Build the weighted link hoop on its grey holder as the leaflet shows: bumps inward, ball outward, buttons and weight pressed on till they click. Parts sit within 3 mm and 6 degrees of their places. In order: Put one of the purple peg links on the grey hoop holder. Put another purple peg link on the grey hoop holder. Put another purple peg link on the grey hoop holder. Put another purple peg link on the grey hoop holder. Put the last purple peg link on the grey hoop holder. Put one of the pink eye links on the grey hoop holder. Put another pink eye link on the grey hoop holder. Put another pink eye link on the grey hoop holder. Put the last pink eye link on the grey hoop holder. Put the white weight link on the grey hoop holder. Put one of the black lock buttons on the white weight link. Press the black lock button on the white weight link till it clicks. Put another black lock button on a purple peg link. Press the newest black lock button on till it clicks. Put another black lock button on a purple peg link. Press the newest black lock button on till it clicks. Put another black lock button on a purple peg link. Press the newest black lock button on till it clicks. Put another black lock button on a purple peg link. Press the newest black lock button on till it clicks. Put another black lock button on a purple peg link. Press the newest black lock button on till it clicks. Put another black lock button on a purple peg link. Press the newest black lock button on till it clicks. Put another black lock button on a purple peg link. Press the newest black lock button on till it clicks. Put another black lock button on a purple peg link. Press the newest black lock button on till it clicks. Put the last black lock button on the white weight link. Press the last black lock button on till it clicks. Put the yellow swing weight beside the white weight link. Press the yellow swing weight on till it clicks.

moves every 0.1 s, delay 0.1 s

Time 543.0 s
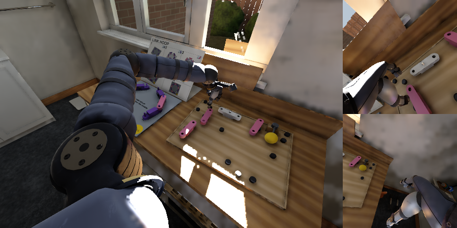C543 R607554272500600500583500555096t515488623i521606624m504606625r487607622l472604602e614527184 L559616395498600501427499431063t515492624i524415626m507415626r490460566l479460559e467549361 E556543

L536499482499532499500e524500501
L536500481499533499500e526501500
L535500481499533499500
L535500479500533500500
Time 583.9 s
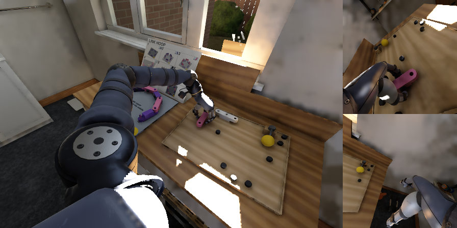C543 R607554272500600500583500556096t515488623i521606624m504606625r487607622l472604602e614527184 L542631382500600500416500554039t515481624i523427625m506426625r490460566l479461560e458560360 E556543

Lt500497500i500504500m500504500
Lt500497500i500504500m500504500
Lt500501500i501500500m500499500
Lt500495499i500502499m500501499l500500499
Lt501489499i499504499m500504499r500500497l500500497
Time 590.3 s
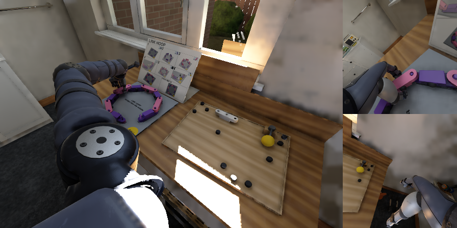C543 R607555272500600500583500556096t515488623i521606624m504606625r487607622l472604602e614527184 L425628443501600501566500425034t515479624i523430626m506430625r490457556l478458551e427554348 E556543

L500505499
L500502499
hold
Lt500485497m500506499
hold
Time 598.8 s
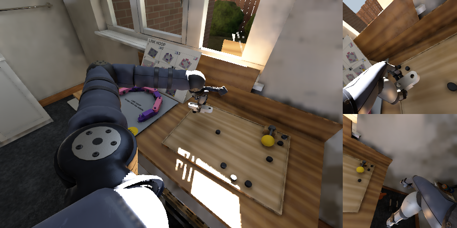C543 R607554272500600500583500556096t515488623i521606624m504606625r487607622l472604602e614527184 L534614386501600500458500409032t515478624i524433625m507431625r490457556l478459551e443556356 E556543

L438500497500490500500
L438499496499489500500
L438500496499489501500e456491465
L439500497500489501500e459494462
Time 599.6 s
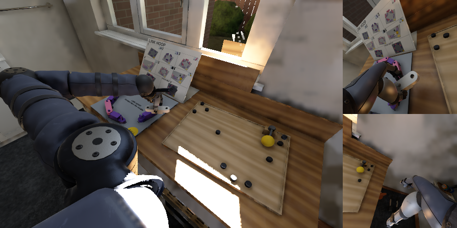C543 R607555272500600500583500556096t515488623i521606624m504606625r487607622l472604602e614527184 L481615383501600500488500401032t515478624i524433625m507431625r490457556l478459551e405548326 E556543

L439502497500489501500e477492455
L443505497500490500500e483494459
L460512498500493500500e490498474
L480517499500497501500
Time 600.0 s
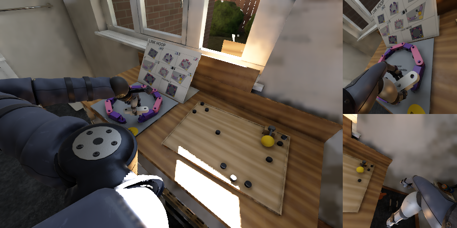C543 R607555272500600500583500555096t515488623i521606624m504606625r487607622l472604602e614527184 L455615382500600500504500400032t515478624i524433625m507431625r490457556l478459551e396544308 E556543

L494512500500499501500
hold
hold
hold
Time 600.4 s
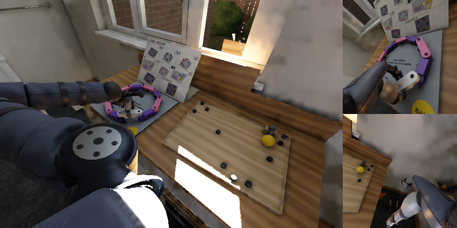C543 R607554272500600500583500556096t515488623i521606624m504606625r487607622l472604602e614526184 L450620382500600500507500400032t515478624i524433625m507431625r490457556l478459551e395544305 E556543

Lt502486498m499507498
hold
hold
hold
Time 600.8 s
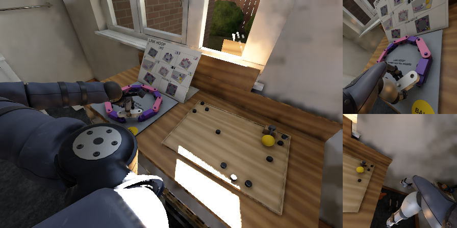C543 R607554272500600500583500556096t515488623i521606624m504606625r487607622l472604602e614526184 L450620382500600500507500400031t516478625i524433625m506431625r490457556l478459551e395544306 E556543

L500502500500499501500
L501504501501498502500
L501505501501498501500
L500504500
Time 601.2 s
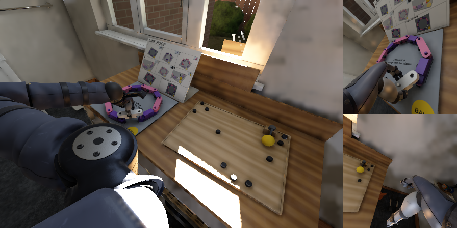C543 R607554272500600500583500556096t515488623i521606624m504606625r487607622l472604602e614526184 L450621382498600500508501400031t516478625i524433625m506431625r490457556l478459551e395545307 E556543

L499504500t500486497
L500504500
L500508500
L500512500
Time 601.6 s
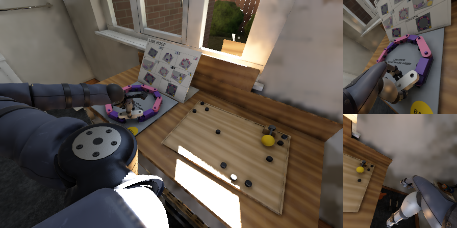C543 R607554272500600500583500556096t515488623i521606624m504606625r487607622l472604602e614526184 L450622383498600501509501400031t516478624i524433625m506431625r490457556l478459551e396545308 E556543

L499514500
L500511500
L500507500
L500505500
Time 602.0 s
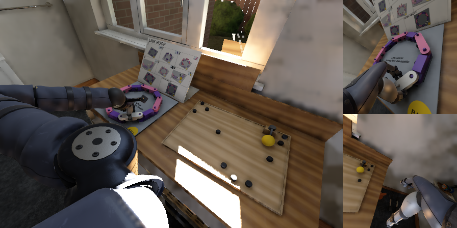C543 R607554272500600500583500556096t515488623i521606624m504606625r487607622l472604602e614526184 L450627382498600501509501400030t515477624i524434625m506432625r490457556l478459551e396546309 E556543

hold
hold
hold
hold
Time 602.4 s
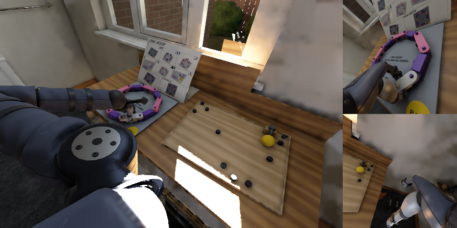C543 R607554272500600500583500556096t515488623i521606624m504606625r487607622l472604602e614526184 L450628382498600501509501400030t515477624i524434625m506432625r490457556l478459551e396547309 E556543

hold
hold
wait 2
L500504501494500500500
L499507502488501499500
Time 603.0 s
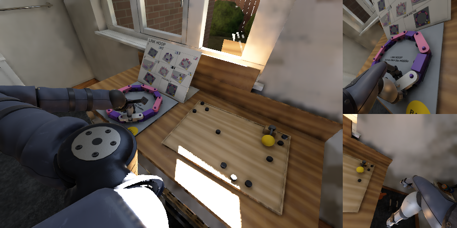C543 R607554272500600500583500556096t515488623i521606624m504606625r487607622l472604602e614526184 L450628382498600501509501400030t515477624i524434625m506432625r490457556l478459551e396547309 E556543

L500505502491501499500
hold
hold
hold
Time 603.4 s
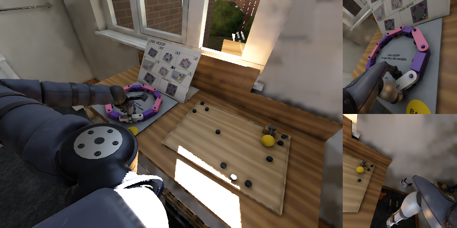C543 R607554272500600500583500556096t515488623i521606624m504606625r487607622l472604602e614526184 L450629383499599490508490401029t515477624i524434625m505432625r490457556l478459551e398545313 E556543

hold
Lt501491498i499503499m500504498
L500500500t500497500i500501500m500502500
L500499500t500501500i500499500m500499500
L499497499t500502500i500498500m500498500
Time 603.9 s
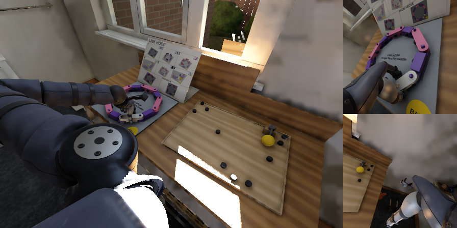C543 R607554272500600500583500555096t515488623i521606624m504606625r487607622l472604602e614526184 L450629382499599490508490401030t514478624i524434625m505432625r490457556l478459551e398545313 E556543

L499491499t500503500i500497500m500497500
L502483500t500504500i500496500m500496500
L510472502501502499500i500493500m500495500r500502504l500500503e498497495
L520467504501506499500t501502500i500494500m501496500r500501504l500501503e500499500
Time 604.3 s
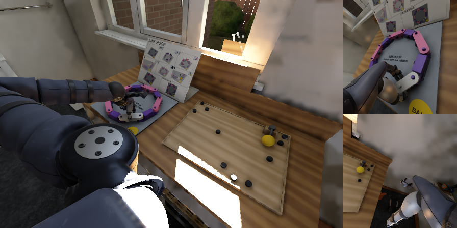C543 R607554272500600500583500555096t515488623i521606624m504606625r487607622l472604602e614526184 L452622383499600490507490401040t514482624i524428625m505427625r490458557l478459552e397543311 E556543

L538476507501511500500t501500500r500502507l501502506e507502517
L554489511501516500500l501501503e517506535
L562497513502518500500r500499503l500500503e523509542
L562500513502518499500r500500502l500500502e524510540
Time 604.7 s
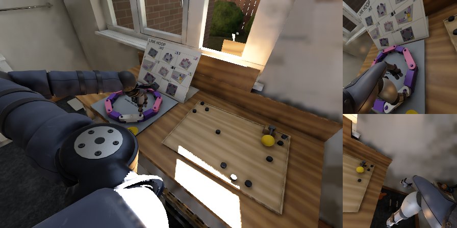C543 R607554272500600500583500556096t515488623i521606624m504606625r487607622l472604602e614526184 L472616387498600493486492401043t515482624i524424625m506425625r490459563l478460557e403546323 E556543

L562500512502518499500r500500502
L562499512502518499500
L562500512502518499500r500500501l501500501
L562501512502518499500
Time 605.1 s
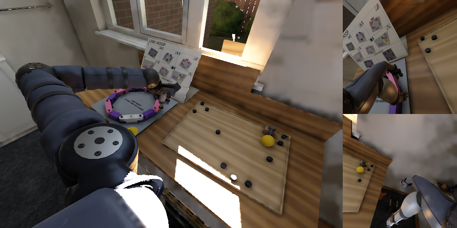C543 R607554272500600500583500555096t515488623i521606624m504606625r487607622l472604602e614527184 L498616392497600496460495408043t515482624i524424625m506425625r490459565l478460559e417550340 E556543

L562500512502518498500l501501501
L561501512501518498500
L558509512501517498500
L552519510502515498500
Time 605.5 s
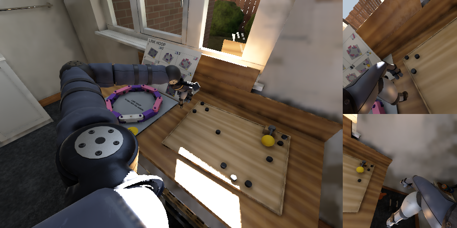C543 R607554272500600500583500555096t515488623i521606624m504606625r487607622l472604602e614527184 L524618397498600498438497422043t515482624i524424625m506424625r490459566l479461560e435555352 E556543

L533524506502510498500
L514523503
L501514501501501499500
hold
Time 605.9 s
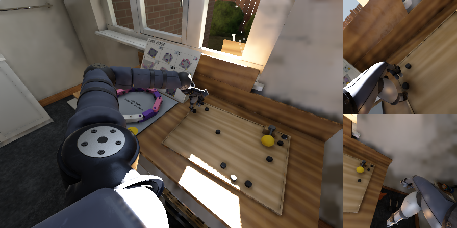C543 R607554272500600500583500555096t515488623i521606624m504606625r487607622l472604602e613527184 L534626399499600499431499428043t515482624i524424625m506424625r490459566l479461560e443558356 E556543

hold
L500500500
hold
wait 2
L500508500t500495500i500504500m500505500e501497501
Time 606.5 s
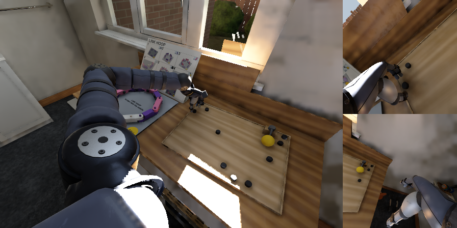C543 R607554272500600500583500556096t515488623i521606624m504606625r487607622l472604602e614527184 L534626399500600500431500428043t515482624i524424625m506424625r490459566l479461560e443558356 E556543

L500515501501499500500
L500514501t500495500i500504500m500505500
L500509500t500496500i500504500m500505500
L500504500t500496500i500504500m500505500
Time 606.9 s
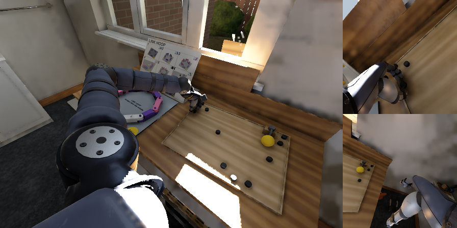C543 R607555272500600500583500556096t515488623i521606624m504606625r487607622l472604602e614527184 L533631399500600500431500427034t515478624i524428625m506429625r490459566l479461560e444558356 E556543

Lt500496500i500504500m500505500
Lt500495500i500504500m500505500
Lt500495500i500504500m500505500
Lt500494500i500504500m500505500
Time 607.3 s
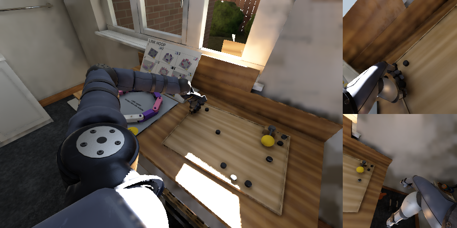C543 R607555272500600500583500556096t515488623i521606624m504606625r487607622l472604602e614527184 L534632399500600500431500427026t515475625i524433625m506436625r490459566l479461560e444559356 E556543

Lt500493499i500504500m500505500
Lt500493499i500504500m500505500
Lt500498500i500504501m500501500
L500502500i500504500
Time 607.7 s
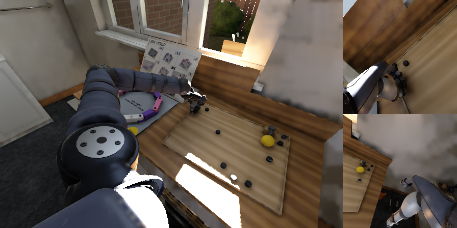C543 R607555272500600500583500555096t515488623i521606624m504606625r487607622l472604602e614527184 L534632399500600500431500427018t515472625i524438625m506441626r490459566l479461560e444559356 E556543

L500501500i500506500
L500498500t500493499i499502499m500504499
L500493500t501489497i499503498m500506498r500500498l500499498
L500484500t502484495i498505497m499507497r500500497l500500497
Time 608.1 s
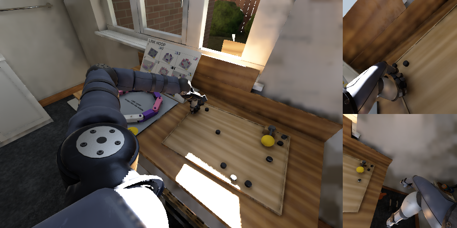C543 R607555272500600500583500555096t515488623i521606624m504606625r487607622l472604602e614527184 L534631399500600500431500427016t515472625i524441626m506441626r490459566l479461560e444558356 E556543

L500479499r500500497l501500497
L500485499t501487496r500500497l501500497
L499494500t501488497i499507498m500507497r500500497
Lr500500497l500500498
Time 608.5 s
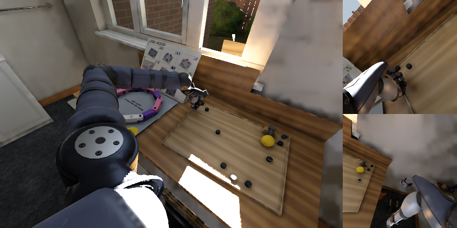C543 R607554272500600500583500555096t515488623i521606624m504606625r487607622l472604602e614527184 L534625399500600501431500427014t515470624i523440625m506442626r490460562l479461556e442557356 E556543

Lr500499497l500500498
hold
Li499506498r500499497l500499498
hold
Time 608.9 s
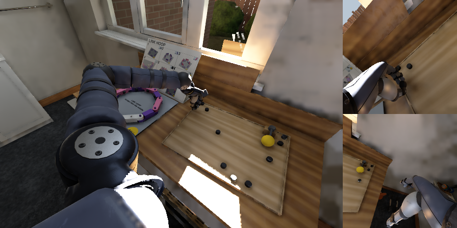C543 R607554272500600500583500556096t515488623i521606624m504606625r487607622l472604602e614527184 L533625399500600500431500427014t515471625i524441625m506442625r490459559l479461553e442557355 E556543

hold
L497489499r500499499l500499499
L491478498500498500500
L471477493500494500500
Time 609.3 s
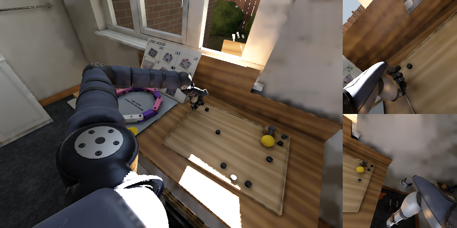C543 R607555272500600500583500556096t515488623i521606624m504606625r487607622l472604602e614527184 L533623399500600500431500427014t515471625i524441625m506442625r490458557l478459552e442557355 E556543

L451483489500491500500
L440490486500489500500
L438496485499488500500
L439499485499488500500e455488463
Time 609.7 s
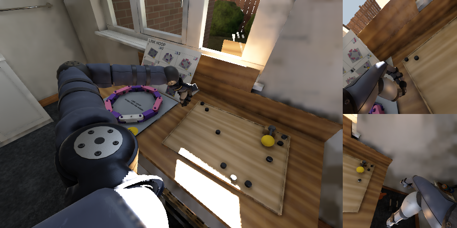C543 R607555272500600500583500556096t515488623i521606624m504606625r487607622l472604602e614527184 L515615395500600501440501420014t515471625i524441625m506442625r490458556l478459551e426552347 E556543

L439499485499488500500e459490460
L438499485500488500500e463490457
L438499485500488500500e466488454
L438499485499488501500e469488452
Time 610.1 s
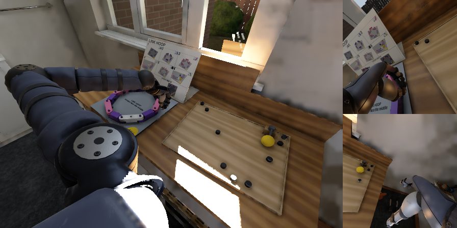C543 R607555272500600500583500556096t515488623i521606624m504606625r487607622l472604602e614527184 L486615388500600501458501409014t515471625i524441625m506442625r490458556l478459551e404546325 E556543

L441499486499489501500e475489453
L454499489499491500500
L469500492500494500500
L485500497
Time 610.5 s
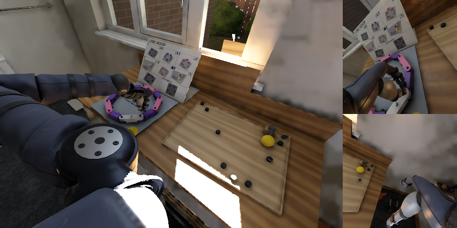C543 R607554272500600500583500555096t515488623i521606624m504606625r487607622l472604602e614527184 L465614383500600500471500404014t515471625i524441625m506442625r490458556l478459551e397543311 E556543

L495500499499499501500
L500500500
hold
hold
